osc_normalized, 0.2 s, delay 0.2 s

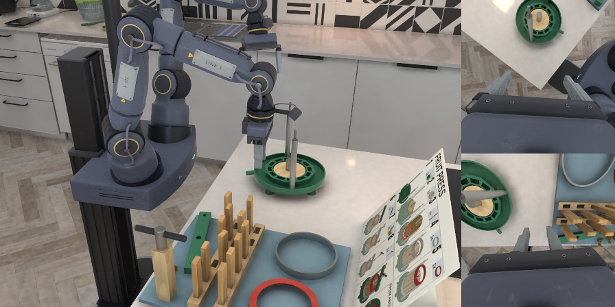R 465 -240 184, 0 0 -100, -1 -100 0, 35. L 392 185 275, 19 -36 -91, -88 -48 1, 110. Base. Camera 643 -1271 789, -21 85 -49, 97 24 -1

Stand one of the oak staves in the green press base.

[-0.007, -0.213, -0.040, 0.000, 0.000, 0.000, 0.37, 0.000, 0.000, 0.000, 0.000, 0.000, 0.000, -1.00, 0.000, 0.000, 0.000]
